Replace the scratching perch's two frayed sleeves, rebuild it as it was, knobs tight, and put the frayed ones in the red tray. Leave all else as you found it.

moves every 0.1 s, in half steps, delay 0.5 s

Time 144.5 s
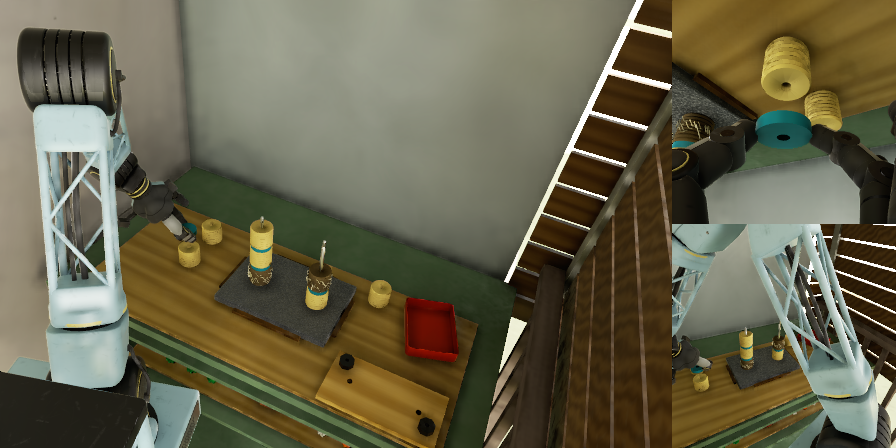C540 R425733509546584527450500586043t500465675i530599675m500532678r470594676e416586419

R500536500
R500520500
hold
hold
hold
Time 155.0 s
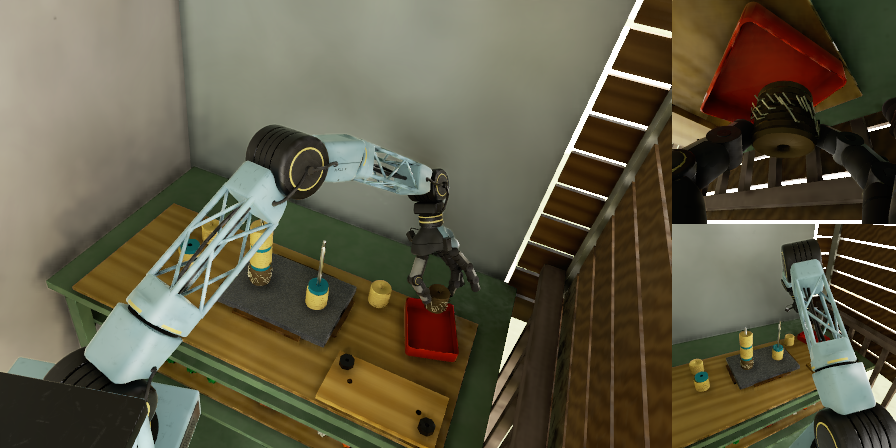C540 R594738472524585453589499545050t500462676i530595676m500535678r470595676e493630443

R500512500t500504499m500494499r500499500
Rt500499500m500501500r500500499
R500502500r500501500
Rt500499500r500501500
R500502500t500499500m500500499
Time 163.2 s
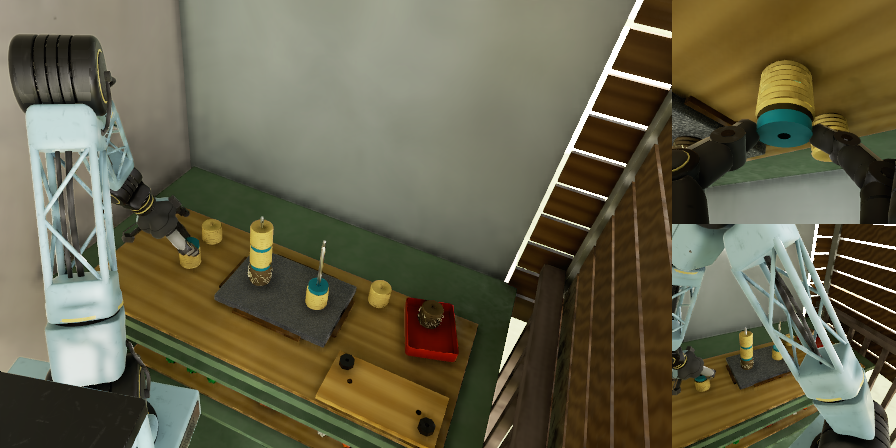C540 R427744508546585526450500587043t500466675i530607671m500532678r470605672e410591425

Rt500499500i500502499m500501500r500502499
hold
Rt500499500m500501500
Rt500498500r500501500
Rt500496500i500502499m500503500r500503498
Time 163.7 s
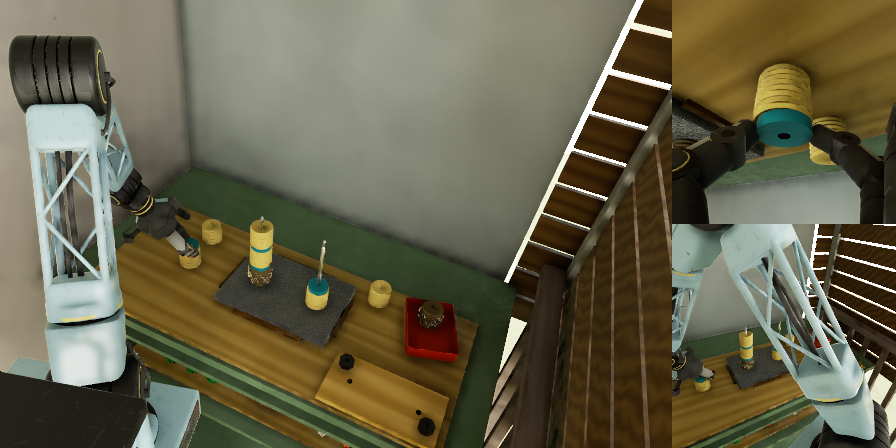C540 R426746509546585526450500587043t500466676i530604673m500532678r470599675e409592426

Rt500491500i500508494m500507500r500510494
Rt500489500i500512491m500508500r500515490
Rt500489500i500509494m500505500r500516489
Rt500491500i500515488r500513490
Rt500498500i500512491r500509493
R500498500t500499500m500503500
R500490500t500499500i500506495m500505500r500503498
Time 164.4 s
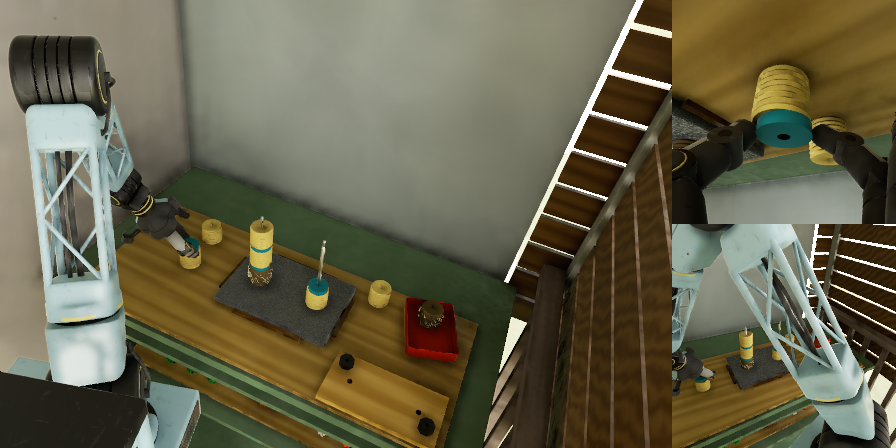C540 R426746509546585526450500587054t500461676i530606671m500538678r470607670e409592426

R500478500t500499500m500504500r500501499
R500460500
R500452500
R498456501r500502498
R500468500
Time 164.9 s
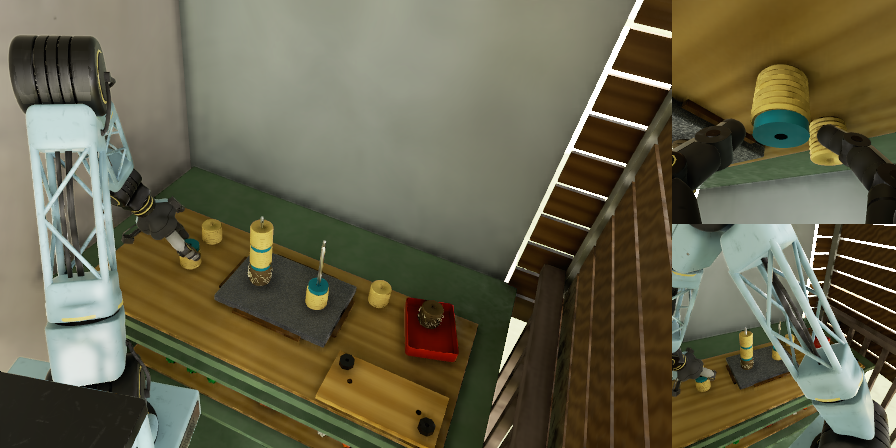C540 R426746509546585526450500587067t500452676i530621660m500543678r470624658e409592426

R500484500
R500494500r500503497
hold
hold
R502510499
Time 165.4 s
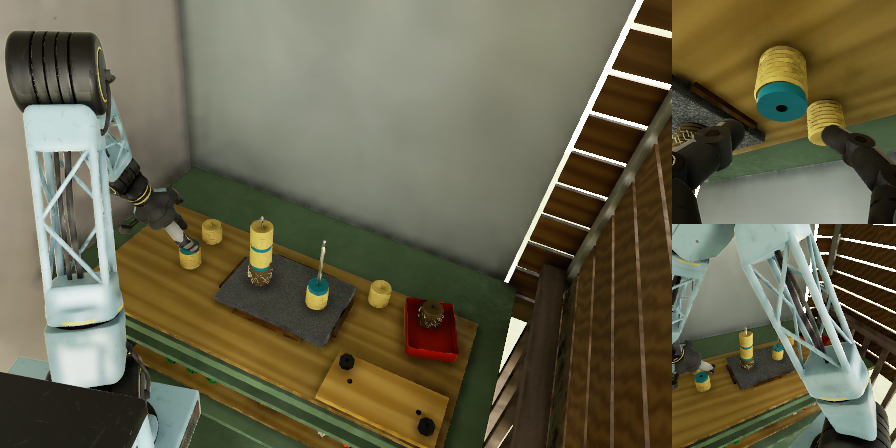C540 R426736509546585527450500587070t500452676i530624657m500546678r470623659e412587419

R502524496
R502544496
R502556496
R503562498
R500560500
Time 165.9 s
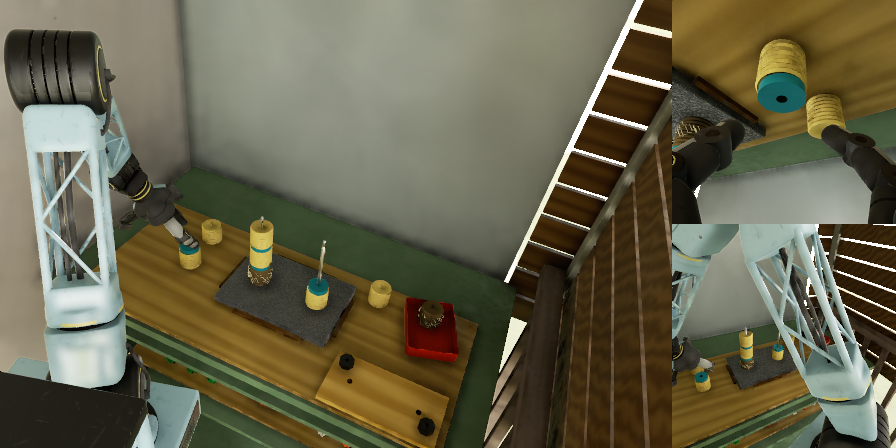C540 R426735509546585527450500587070t500452676i530624657m500546678r470622659e412587419

R500548500
R500534500
R502516499
R500506497
hold
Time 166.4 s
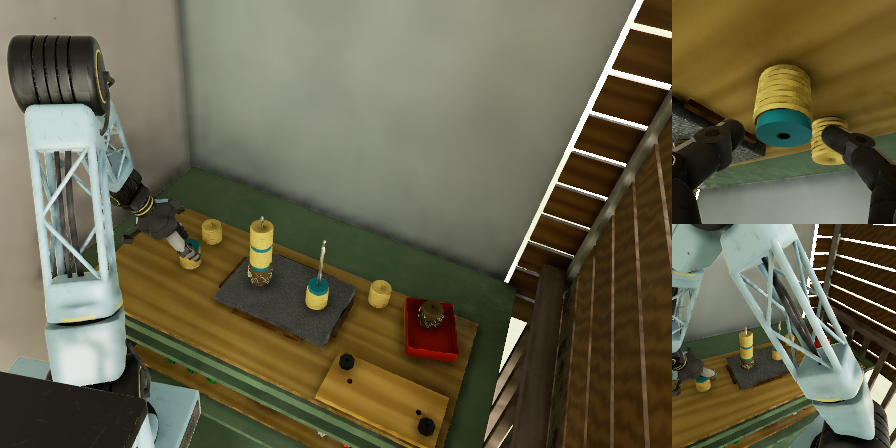C540 R427749508546585526450500587070t500452676i530624657m500546678r470622659e408593428

R500500500t500502500m500498500r500502498
Rt500505500m500495500
Rt500509500m500491500
Rt500511500m500489500r500503497
Rt500512500m500489500
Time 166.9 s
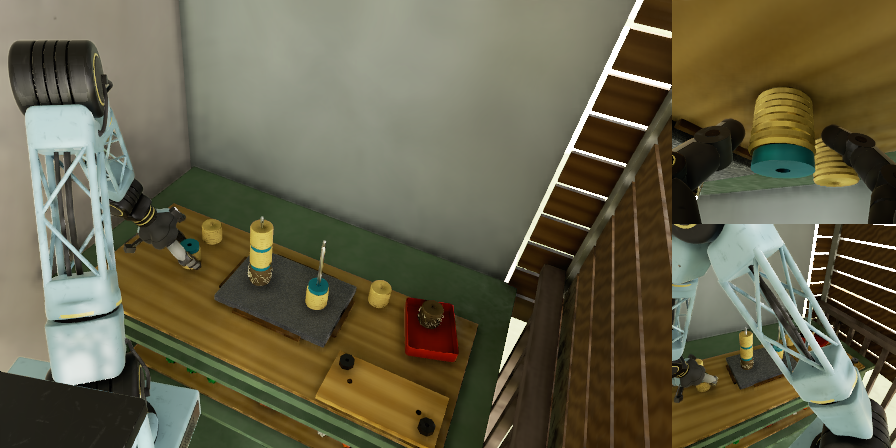C540 R427753508546585526450500587070t500452676i530624657m500546678r470622659e406596431

Rt500508500m500494500
Rt500503499i500499501m500492498r500502498
Rt500508498i500495504m500483495r500499501
R500498500t500512497i500491507m500476493r500495504
R499488498t500513497i500492507m500478494r500493506
R498474494t500516496i500492506m500477494r500492506
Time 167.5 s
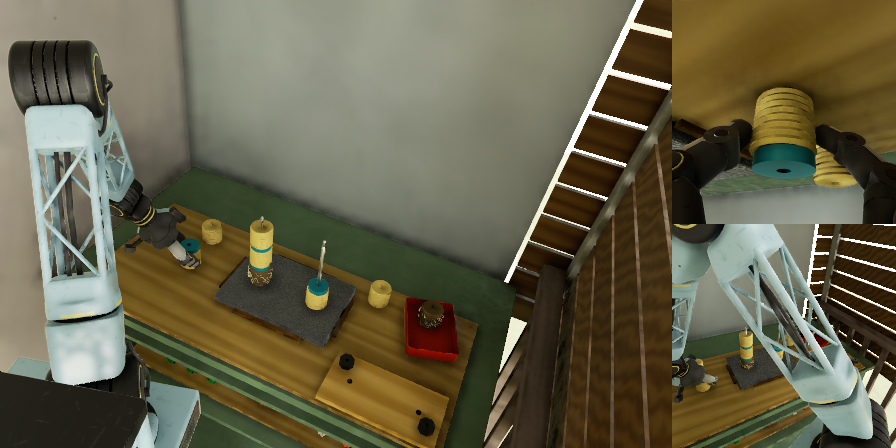C540 R427753508546585526450500587053t500461676i530624657m500537679r470621660e406596431

R498450484i500492506r500493505
R497430477500502500500i500492505
R503410468500508500500i500492505r500499501
R511398464500512500500i500493504
R524394462498516501500i500493504
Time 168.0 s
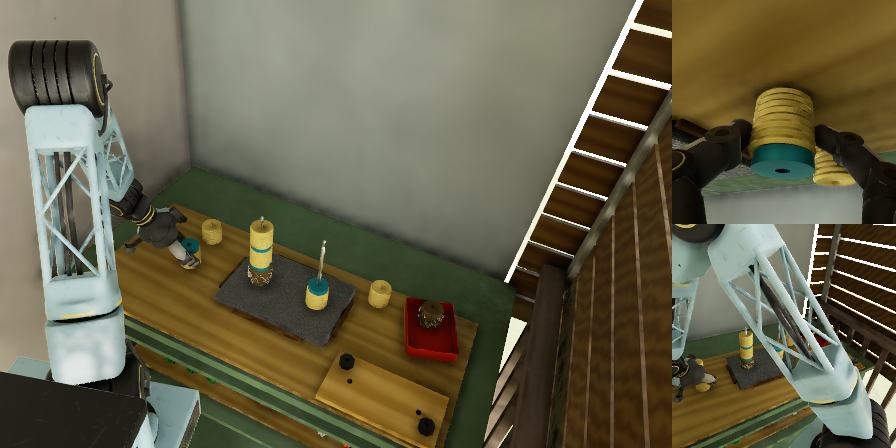C540 R427752508546585526450500587051t500461676i530616664m500535678r470615665e407594429

R534394462498516501500
R547400462500518500500i500495503
R558406464499518498500
R569412465499518498500
R579420468499518498500
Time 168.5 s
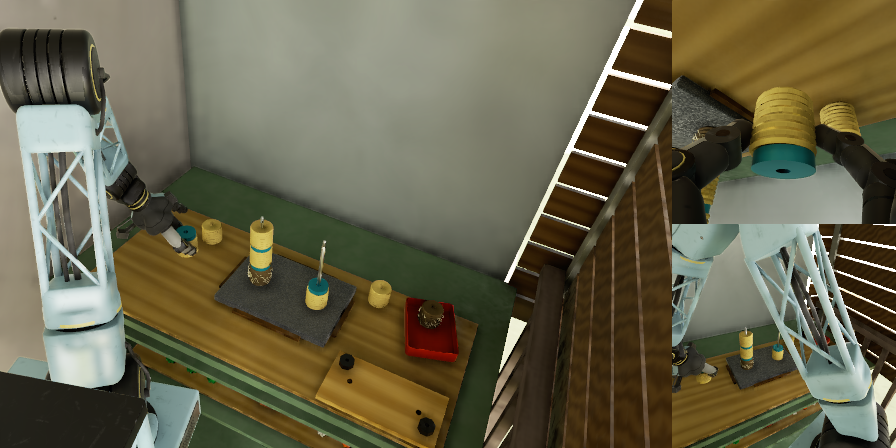C540 R428731501547585525455499589050t500461676i530604672m500535678r470608670e414583410

R586428467500518500500
R591434468500518500500
R598442473499518498500
R602448475499518498500
R606456477499518498500
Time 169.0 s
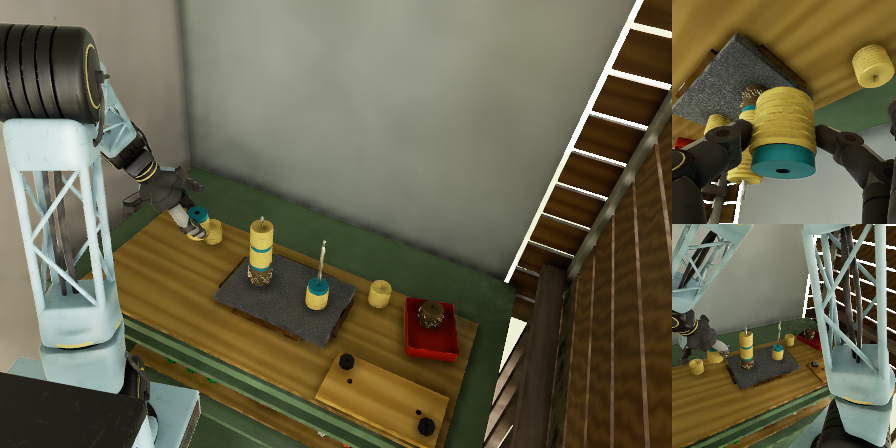C540 R441707491550585517468499595050t500461676i530599675m500535678r470608670e422575389

R607462479500518500500
R610470479499518498500
R611474481499516498500
R612480483499516498500
R614486484502516499500
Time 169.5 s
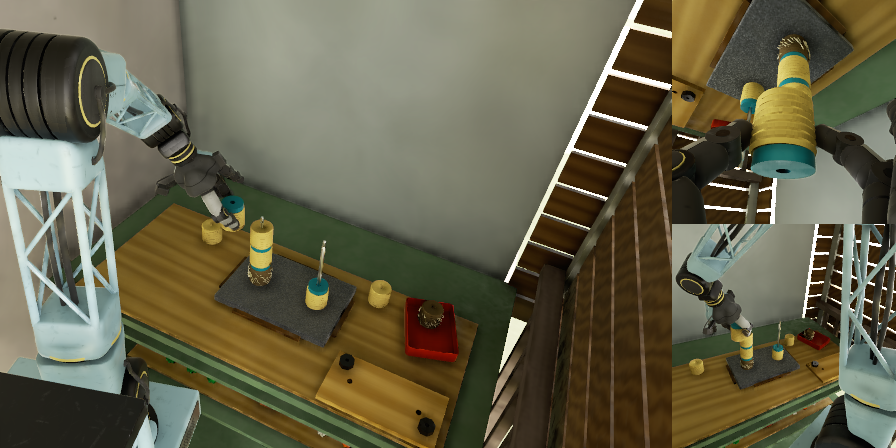C540 R466692484552585509483500599050t500461676i530599675m500535678r470608670e427572378

R612496485502514499500
R605504486499510498500
R583512490499506498500
R558522494
R528526497
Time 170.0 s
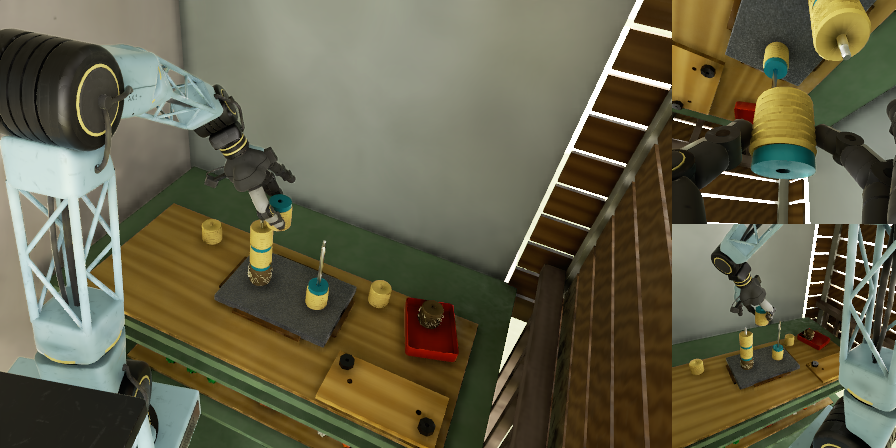C540 R494685479552585501498500600050t500461676i530599675m500535678r470608670e431573380

R509526498502500499500
R500518500
R500506500
hold
hold
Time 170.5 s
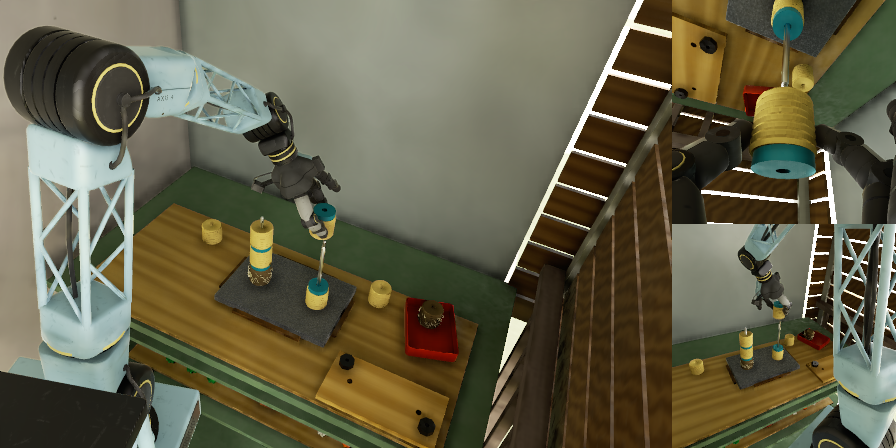C540 R516688476552585497505501600050t500461676i530598675m500535678r470608670e435574387

R500500500
R500504500
R503508500
R503510500
R502510499
R500510500
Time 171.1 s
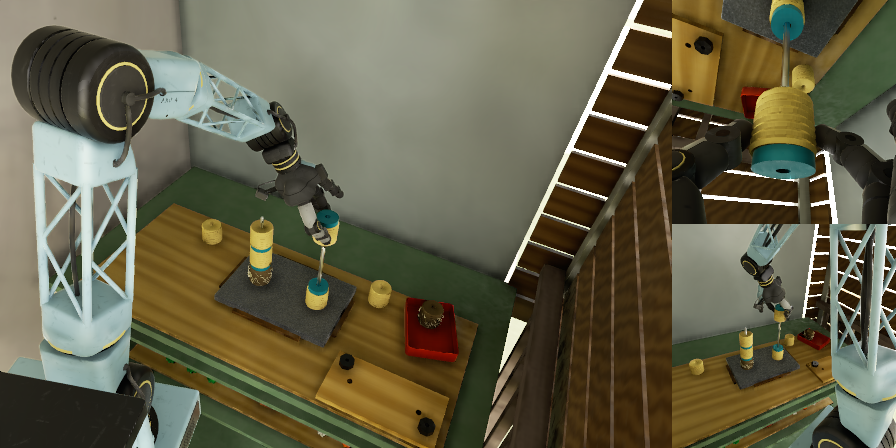C540 R516691476553585498505500600050t500461676i530598675m500535678r470608670e435574388

R500512500
R500512500
R500512500
R500510500
R500510500
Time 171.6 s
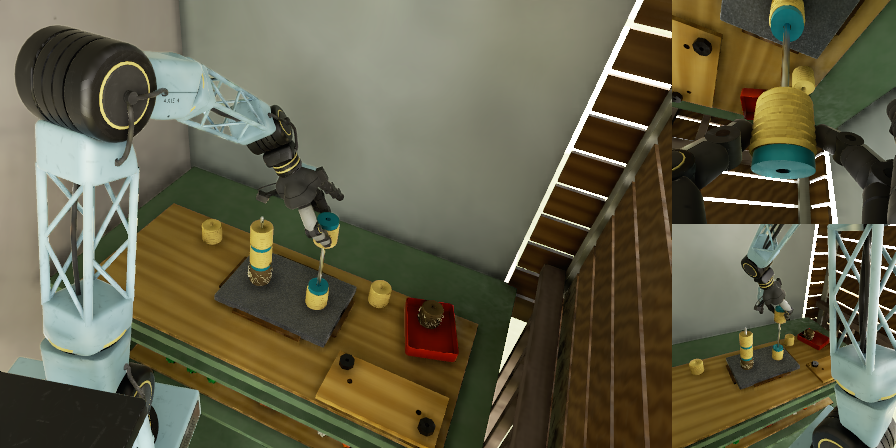C540 R517694476553585498505500600050t500461676i530598675m500535678r470608670e435575389

R500510500
R500510500
hold
hold
hold
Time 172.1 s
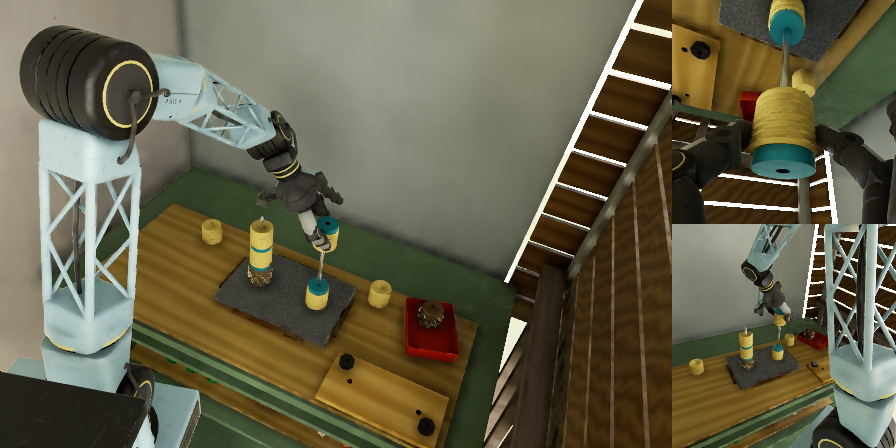C540 R517697476553585497505500600050t500461676i530598675m500535678r470608670e436575391

R499512498
R497524500
R499538498
R500544500
R500546500
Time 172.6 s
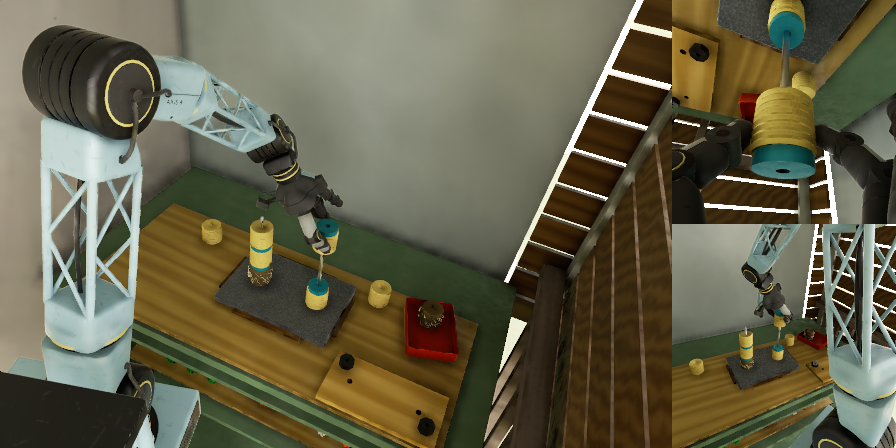C540 R517698476553585498505500600050t500461676i530598675m500535678r470608670e436575392

R498546501
R499546498
R500550500
R500558500
R500566500
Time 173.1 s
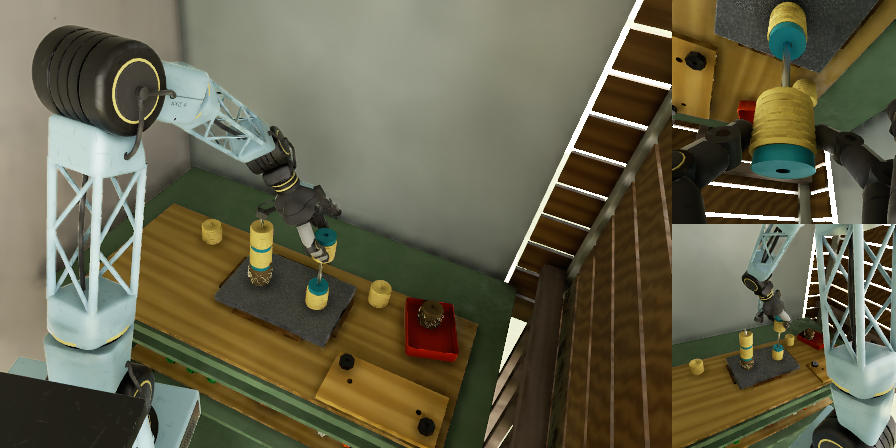C540 R517707476553585498505500600050t500461676i530598675m500535678r470608670e436577397

R500564500
R500554500
R500538500
R499524498t500512497m500483496
R499512498t500504499m500494499
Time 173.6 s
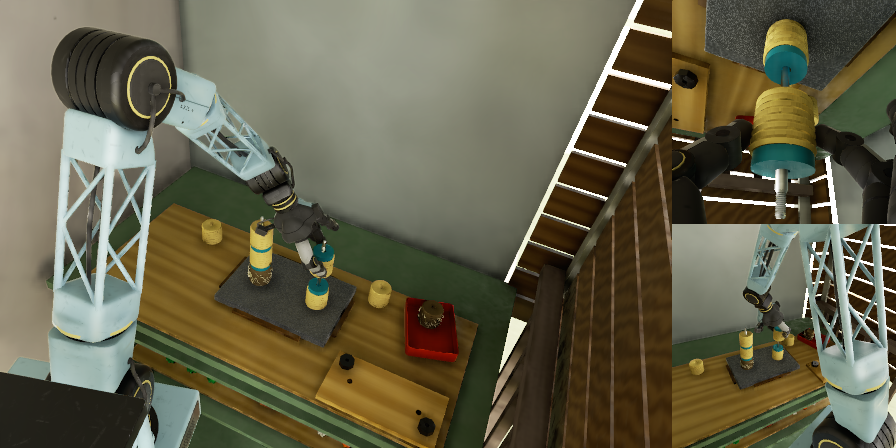C540 R516722476553585497505500600050t500461676i530598675m500535678r470608670e437581407

Rt500499500m500501500
R500502500
R500502500t500499500
R500504500t500499500m500500499
Rt500497500m500502500
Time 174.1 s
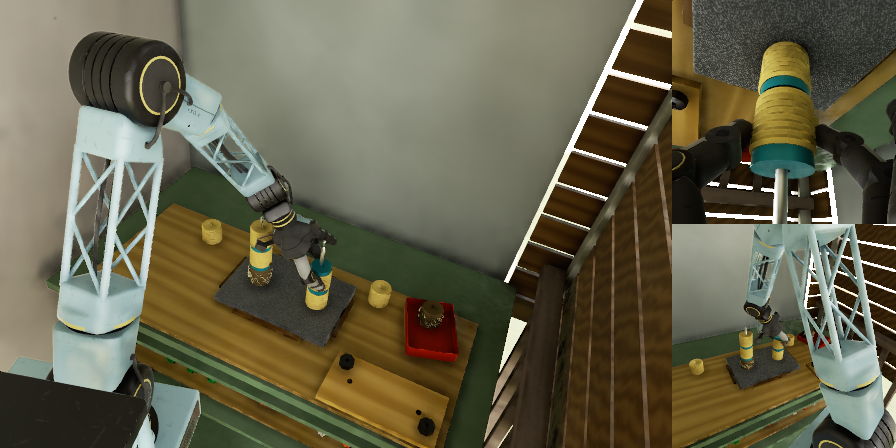C540 R516731476553585498505500600051t500461676i530598675m500536678r470608670e438584415

R502500499t500493500i500509495m500507500r500505496
R502492499t500490500i500515491m500511500r500509494
R502482499t500493500i500519488m500508500r500509493
R504470502500502500500t500499500i500516488m500501500r500511491
R516456505500504500500t500500501i500511491m500500501r500509493
R533444510500506500500t500501500i500508493
